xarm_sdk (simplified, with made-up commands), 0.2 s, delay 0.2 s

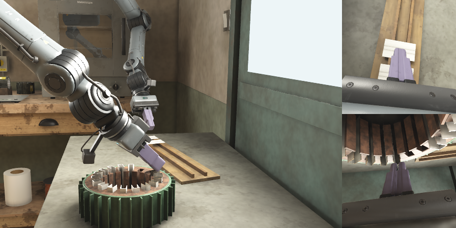R 495 -296 97, 47 53 -71, -76 65 -1, 3. L 290 165 76, 49 -51 -71, -73 -69 0, 0. Base. Camera 785 -1033 353, -32 93 -18, 94 33 1
right.set_servo_cartesian([495.2, -296.1, 97.3, -179.5, 45.1, -130.3])
right.set_gripper_position(26)
left.set_servo_cartesian([290.2, 165.3, 76.3, -179.9, -45.0, -46.6])
left.set_gripper_position(0)
base.move(0.0, 0.0, 0.0)

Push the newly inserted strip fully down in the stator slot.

right.set_servo_cartesian([484.2, -281.4, 127.6, -173.3, 44.2, -121.5])
right.set_gripper_position(72)
left.set_servo_cartesian([290.3, 166.0, 76.6, -179.9, -45.0, -46.6])
